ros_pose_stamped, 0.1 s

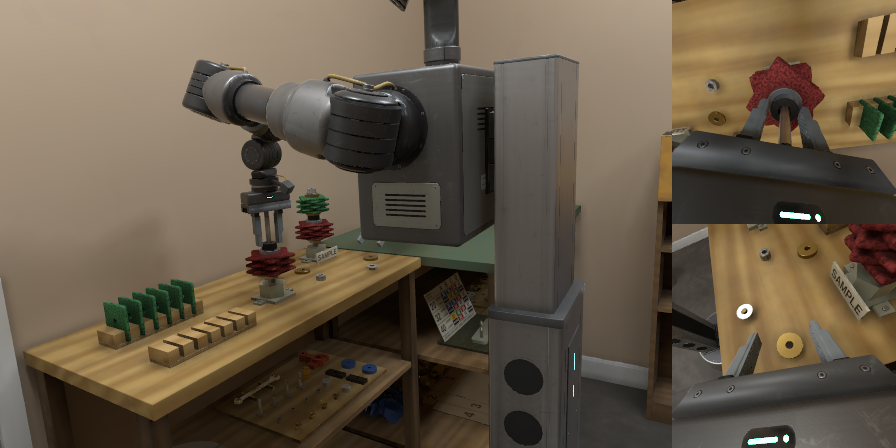R 469 -441 58, 14 75 -64, 98 -19 0, 68. L 520 -35 149, 0 0 -100, 41 91 0, 42. Base. Camera -313 910 418, 55 -82 -19, -84 -55 -6
right_pose: {position: {x: 0.4694, y: -0.4413, z: 0.0579}, orientation: {x: -0.699, y: -0.577, z: -0.326, w: 0.270}}
right_gripper: {position: 0.0678}
left_pose: {position: {x: 0.5198, y: -0.0350, z: 0.1486}, orientation: {x: 0.210, y: 0.978, z: 0.001, w: 0.001}}
left_gripper: {position: 0.0423}
base: {forward: 0.0000, left: 0.0000, turn_left: 0.000}

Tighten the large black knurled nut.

right_pose: {position: {x: 0.4694, y: -0.4413, z: 0.0582}, orientation: {x: -0.699, y: -0.577, z: -0.326, w: 0.270}}
left_pose: {position: {x: 0.5201, y: -0.0348, z: 0.1493}, orientation: {x: 0.186, y: 0.983, z: 0.001, w: 0.000}}
left_gripper: {position: 0.0075}
